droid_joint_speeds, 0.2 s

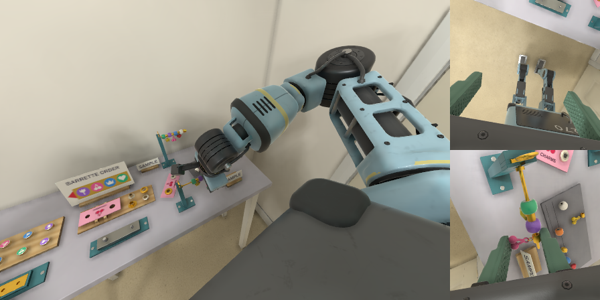R joints 138 43 -121 130 -111 70 9, 455 -190 954, 40 -6 -91, 91 -11 41, 39. L joints 156 39 -85 112 -47 104 -100, 331 155 1240, 0 0 -100, 0 -100 0, 110. Torso joints 431. Base. Head -37 40. Camera 169 -50 1349, 61 -45 -65, -60 -80 0

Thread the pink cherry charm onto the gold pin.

[-0.11, -0.07, -0.08, 0.31, -0.86, 0.22, 0.64, 0.71, 0.00, 0.00, 0.00, 0.00, 0.00, 0.00, 0.00, 0.00, 0.000, 0.000, 0.000, 0.00, 0.00, 0.00]
